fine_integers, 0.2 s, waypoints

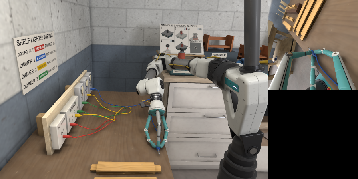R 418 58 18, 1 75 -67, 0 -67 -75, 11, tips 0 -10 198, 12 4 199, -11 5 199. Base. Camera 542 757 529, -2 -94 -35, -100 1 3
41751,5762,1826,-22997,81,-40,1050,0,-1023,19768,1157,448,19891,-1139,469,19895,0,0,0

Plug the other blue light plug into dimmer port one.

41704,5764,3530,-23000,83,-29,0,0,-1001,19754,526,340,19733,-527,344,19732,-21,5,-2
